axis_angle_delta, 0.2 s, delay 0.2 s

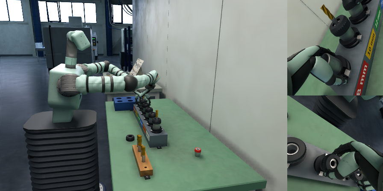R 526 12 142, 24 -10 -96, -89 37 -27, 43, tips 13 12 105, 20 67 105, 6 68 105. L 525 202 87, 0 -1 -100, -85 52 0, 55, tips 12 -6 104, 20 -74 105, 5 -74 105. Camera 239 -1313 576, 19 95 -26, 98 -20 1

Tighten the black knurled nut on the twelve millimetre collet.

right position: 0.1 0.0 -0.1; rotation: 0.01 0.00 -1.00 53.2; gripper: 3.0; thumb: 0.0 1.2 -0.2; index: -0.1 -0.7 -0.1; middle: 0.0 -0.8 -0.1
left position: 0.0 0.0 0.1; rotation: -0.17 0.40 -0.90 0.1; gripper: 4.0; thumb: 0.4 -4.3 -1.3; index: -0.1 2.2 -0.3; middle: -0.1 2.1 -0.5
